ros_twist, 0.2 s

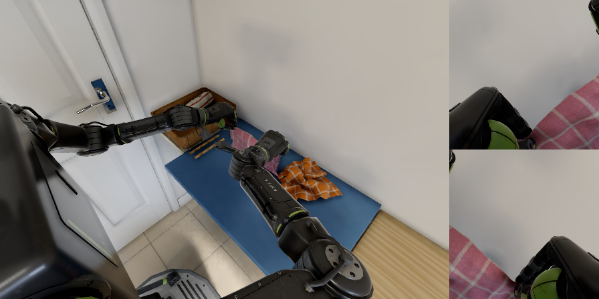R 605 28 132, 52 8 -85, 84 14 53, 0, tips 12 38 125, 17 52 126, 4 51 126, -13 47 122, -27 49 109. L 602 213 129, 52 -7 -85, -84 13 -53, 0, tips 15 -33 123, 17 -47 124, 3 -46 125, -12 -47 122, -28 -49 109. Base. Camera 162 -265 669, 44 54 -72, 75 -66 -4

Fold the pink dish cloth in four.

right_twist: {linear: {x: 0.026, y: 0.000, z: 0.002}, angular: {x: 0.03, y: -0.17, z: -0.01}}
right_gripper: {position: 0.000}
right_thumb: {thumb_x: 0.000, thumb_y: 0.000, thumb_z: 0.000}
right_index: {index_x: 0.000, index_y: 0.000, index_z: 0.000}
right_middle: {middle_x: 0.000, middle_y: 0.000, middle_z: 0.000}
right_ring: {ring_x: 0.000, ring_y: 0.000, ring_z: 0.000}
right_little: {little_x: 0.000, little_y: 0.000, little_z: 0.000}
left_twist: {linear: {x: 0.021, y: -0.003, z: 0.000}, angular: {x: -0.03, y: -0.10, z: 0.03}}
left_gripper: {position: 0.000}
left_thumb: {thumb_x: 0.000, thumb_y: 0.000, thumb_z: 0.000}
left_index: {index_x: 0.000, index_y: 0.000, index_z: 0.000}
left_middle: {middle_x: 0.000, middle_y: 0.000, middle_z: 0.000}
left_ring: {ring_x: 0.000, ring_y: 0.000, ring_z: 0.000}
left_little: {little_x: 0.000, little_y: 0.000, little_z: 0.000}
cmd_vel: {linear: {x: 0.000, y: 0.000}, angular: {z: 0.00}}
